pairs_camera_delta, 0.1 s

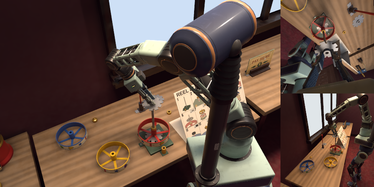R 50 28 1234, 54 60 59, -5 -68 73, 27. Base. Camera 1166, -7 -73 -68

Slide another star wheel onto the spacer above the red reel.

position x=+1 y=+5 z=+4 grip=-27 | base forward=+0 left=+0 turn_left=+0.0
